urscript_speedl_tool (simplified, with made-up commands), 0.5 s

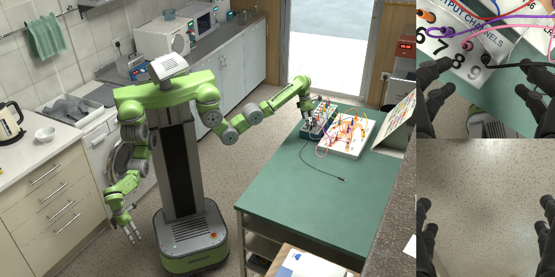R -514 1359 1200, 3 100 3, 71 0 -71, 126, tips 18 -74 147, 18 74 147, -18 74 147, -18 -74 147. L 467 1183 1787, 21 98 1, 4 0 -100, 80, tips 19 48 147, 18 -48 147, -18 -48 147, -18 48 147. Base. Camera 2111, -5 57 82, 100 9 0

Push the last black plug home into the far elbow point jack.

right: speedl(in_tool([0.000, 0.000, 0.000, 0.00, 0.00, 0.00]), a=5)
right: rq_move(0)
right: set_thumb([0.000, 0.000, 0.000])
right: set_index([0.000, 0.000, 0.000])
right: set_middle([0.000, 0.000, 0.000])
right: set_ring([0.000, 0.000, 0.000])
left: speedl(in_tool([0.007, -0.001, -0.041, -0.03, 0.04, -0.32]), a=5)
left: rq_move(93)
left: set_thumb([0.000, 0.000, 0.000])
left: set_index([0.000, 0.000, 0.000])
left: set_middle([0.000, 0.000, 0.000])
left: set_ring([0.000, 0.000, 0.000])
set_base([0.000, 0.000, 0.000])
